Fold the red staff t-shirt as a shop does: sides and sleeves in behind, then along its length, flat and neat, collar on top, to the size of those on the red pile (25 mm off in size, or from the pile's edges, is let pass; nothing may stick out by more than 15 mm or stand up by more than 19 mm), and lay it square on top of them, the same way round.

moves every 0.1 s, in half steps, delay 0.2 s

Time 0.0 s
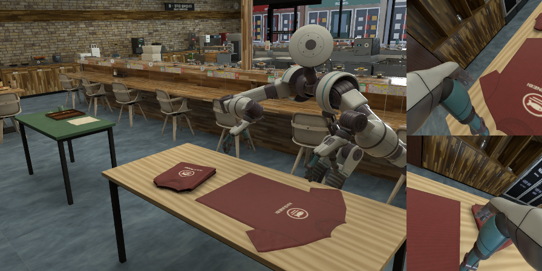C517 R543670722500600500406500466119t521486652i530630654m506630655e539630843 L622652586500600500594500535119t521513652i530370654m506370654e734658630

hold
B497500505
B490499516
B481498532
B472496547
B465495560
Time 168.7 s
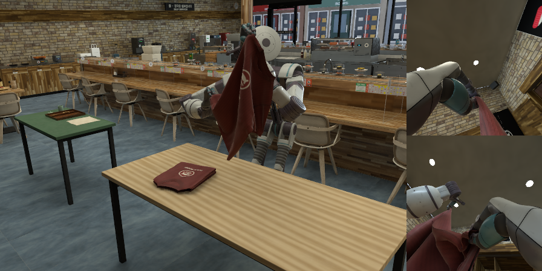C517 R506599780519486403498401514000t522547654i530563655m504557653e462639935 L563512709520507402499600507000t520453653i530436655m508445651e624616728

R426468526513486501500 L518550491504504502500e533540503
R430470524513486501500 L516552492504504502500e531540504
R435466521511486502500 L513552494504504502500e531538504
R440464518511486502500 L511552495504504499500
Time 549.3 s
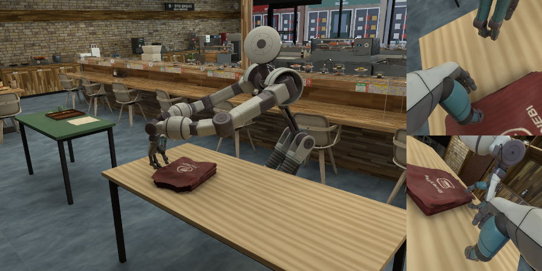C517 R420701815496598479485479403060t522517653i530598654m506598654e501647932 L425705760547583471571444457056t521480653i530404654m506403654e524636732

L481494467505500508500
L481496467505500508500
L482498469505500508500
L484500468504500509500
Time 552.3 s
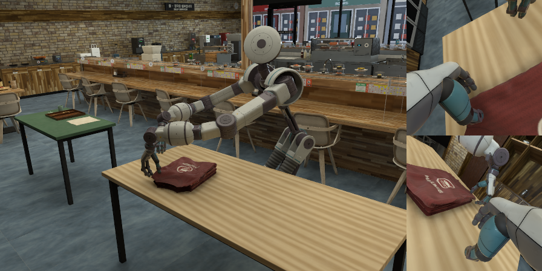C517 R420701815496598479485479403060t522517653i530598654m506598654e501646932 L416709738534592480579461452052t522478653i530406654m506405654e528637725

L508502495498500497500t500490500i500510500m500511500
L507500496498500497500t500498500i500502500m500501500
L507500496498500497500t501486497i499509498m500504499
L508500495t500499500i500502500m500503500
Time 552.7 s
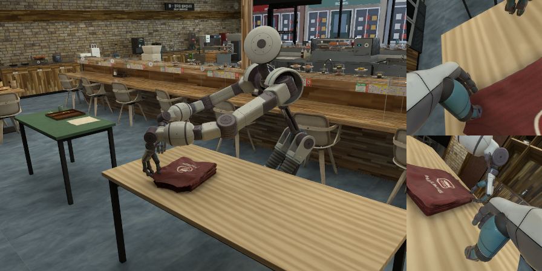C517 R420701815496598479485479403060t522517653i530598654m506598654e501646932 L418709737535591479578459453034t522468653i530415654m506414654e529637725

L510500493499500498500t500499500m500501500
L510498493499500498500t500491498i500506499m500504499
L510498493t502479494i499514496m500507498
L511498495t501483495i500512497
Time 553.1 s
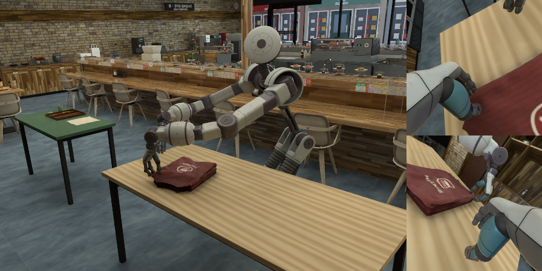C517 R420701815496598479485479403060t522517653i530598654m506598654e501646932 L420709736536591478578458453024t522462652i530420654m506417654e530637723

L511498495499500498500t500494498i500504499
Lt500502501i500500501m500501500
Lt500505502i500498501m500499501
Lt500506502i500498501
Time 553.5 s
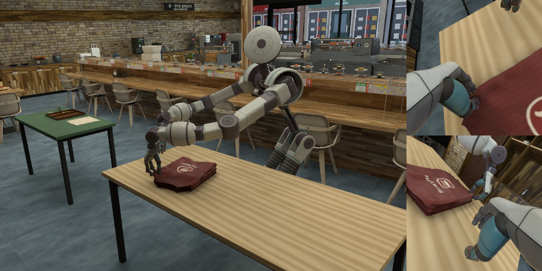C517 R420701815496598479485479403060t522517653i530598654m506598654e501647932 L422709735537590477577457453006t522451649i530427652m506423652e531637721

L500500500t499505502
Lt499504502i500498501m500500501
Lt500503501
hold
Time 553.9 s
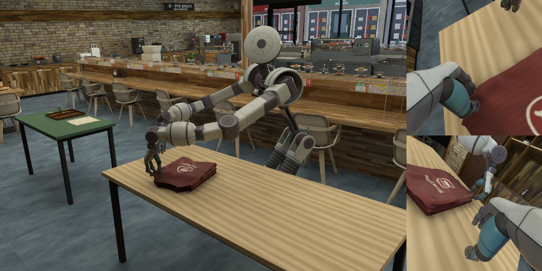C517 R420701815496598479485479403060t522517653i530598654m506598654e501646932 L422709735537590477577457453014t522457652i530425654m506422654e531637721

Lt500507501i500495501m500496501
Lt500507501i500494501m500494501
hold
Lm500498500
Li500497500m500501500
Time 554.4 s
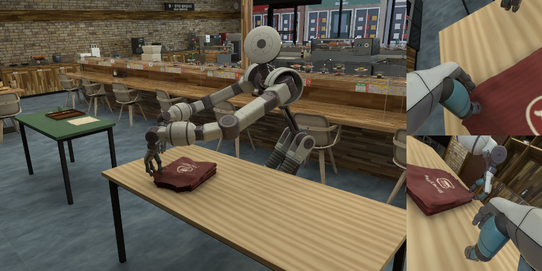C517 R420701815496598479485479403060t522517653i530598654m506598654e501646932 L422708735537590477577457453025t522464653i530421655m506418655e531637721

Li500497500
Lt500501500i500497500
L497500502t500504500i500493500m500496500
L492498503t500508500i500489500m500493500
L489498505501500502500t500510500i500484500m500490500
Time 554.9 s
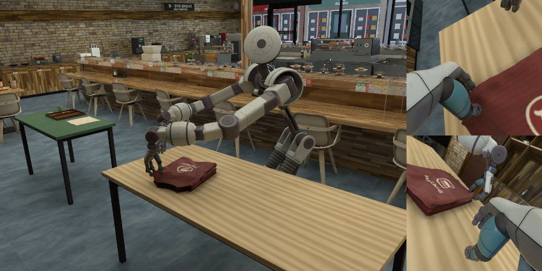C517 R420701815496598479485479403060t522517653i530598654m506598654e501646932 L421708735537590477577457453029t522467653i530418654m506417655e531637721

L490498507t500511500i500490500m500489500
L491498508i500496500
L488496508
L488494508
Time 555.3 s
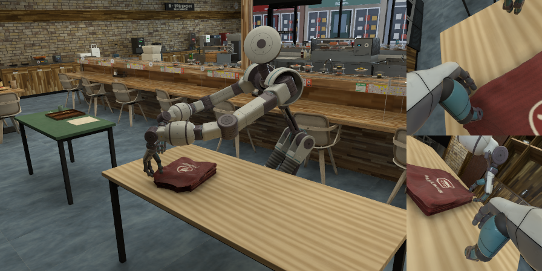C517 R420701815496598479485479403060t522517653i530598654m506598654e501646932 L419708736536591478577458453055t521479653i530403654m505404655e529636723

L487492506
L487492506501500502500
L488492508
L494488509
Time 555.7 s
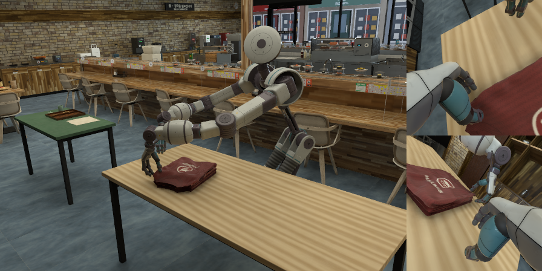C517 R420701815496598479485479403060t522517653i530598654m506598654e501646932 L417706738536591478578458453056t521480653i530404654m505403655e527635726

L498484511
L501482509
L503484508
L503482508
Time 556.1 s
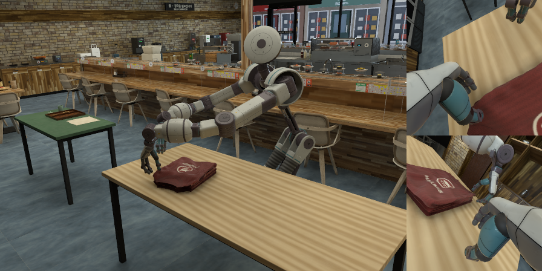C517 R420701815496598479485479403060t522517653i530598654m506598654e501646932 L416703740536591478578458453056t521480653i530404654m505403655e526634726

L504484509
L502490506
hold
hold
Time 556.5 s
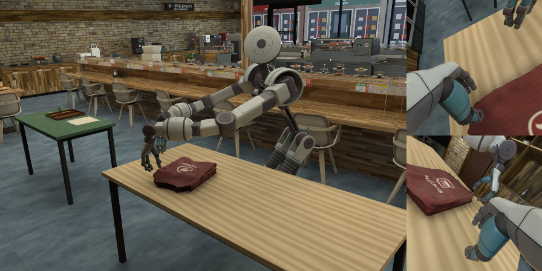C517 R420701815496598479485479403060t522517653i530598654m506598654e501646932 L416700741536591478578458453056t521480653i530404654m505403655e527634725

L506492498502500503500
L514482496503498505500
L524472489505498508500e539504443
L533464488509498513500
